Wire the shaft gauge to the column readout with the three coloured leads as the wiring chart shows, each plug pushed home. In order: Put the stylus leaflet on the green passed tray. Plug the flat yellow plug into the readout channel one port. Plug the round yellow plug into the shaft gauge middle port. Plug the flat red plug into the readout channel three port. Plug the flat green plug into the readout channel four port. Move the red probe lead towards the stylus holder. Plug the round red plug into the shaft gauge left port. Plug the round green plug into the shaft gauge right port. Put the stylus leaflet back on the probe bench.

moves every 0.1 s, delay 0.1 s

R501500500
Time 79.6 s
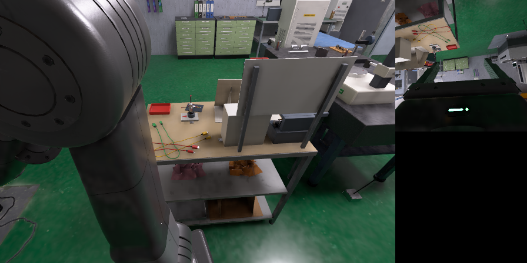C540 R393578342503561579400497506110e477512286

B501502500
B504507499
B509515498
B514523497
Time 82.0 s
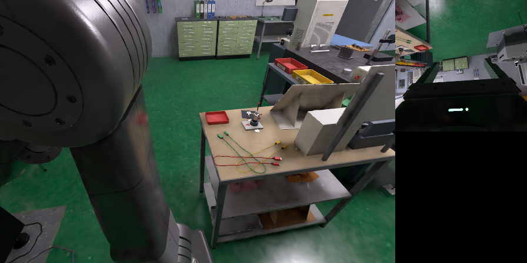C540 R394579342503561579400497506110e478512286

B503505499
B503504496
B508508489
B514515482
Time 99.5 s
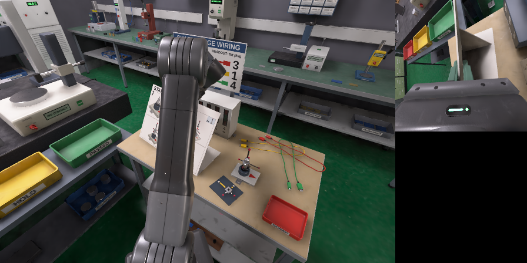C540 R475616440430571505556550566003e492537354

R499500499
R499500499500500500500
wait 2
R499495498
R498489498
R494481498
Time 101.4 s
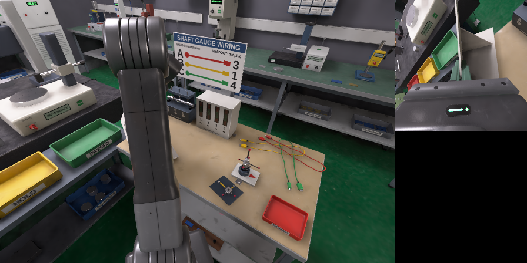C540 R434607443438571534578550537003e473526339

R467499498499518500500
R467499497499518500500
R467499497499519500500
R466498497500519501500
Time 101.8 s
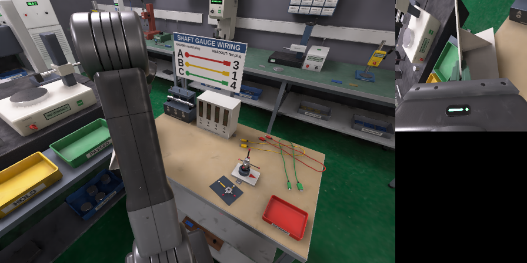C540 R420607443451571550586549514003e465523332

R465499498500518501500
R466499497499518501500
R465499497499518501500
R464498497500518501500
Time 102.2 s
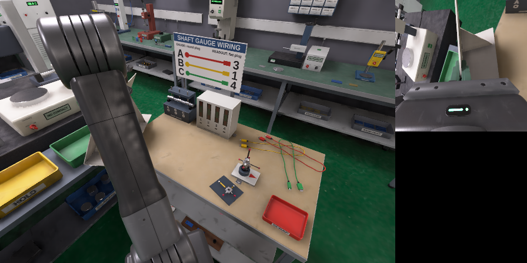C540 R405607442467572562586549488003e455524329

R463498497500518501500
R463498497501518501500
R461498497501518502500
R458499498500516502500
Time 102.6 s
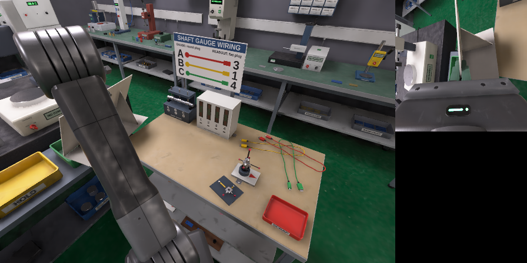C540 R389607442486571569580549465003e444528330

R455499499500513501500
R455498502500508501500
R456498503501504501500
R462500503
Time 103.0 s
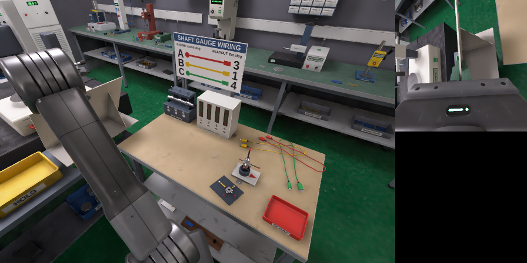C540 R369607442498572570572549451003e429538334

R469505503
R480509502
R488513501
R495511500
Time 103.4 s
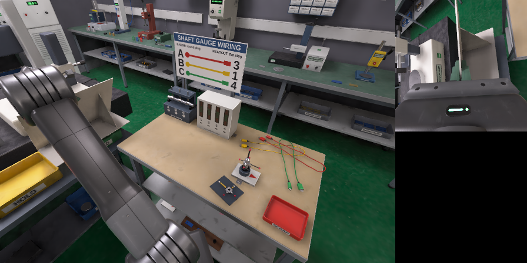C540 R357611443498571570572550451003e419548337

R499508499
hold
R502501499
hold
